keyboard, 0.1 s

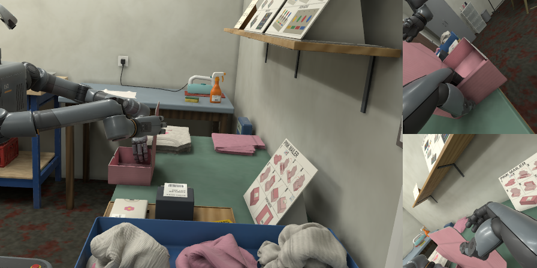R -156 360 1485, -10 20 97, 99 -4 11, 33, tips 17 22 124, 26 72 124, 6 72 124, -15 72 121. L -227 599 1765, 16 99 -7, -6 7 100, 4, tips 16 -40 123, 25 -60 124, 6 -62 122, -14 -63 120. Base. Camera 626, 2 26 97, 100 -8 0

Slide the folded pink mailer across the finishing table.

R> d2 r2 w6 i1 e1 j1 L> x4
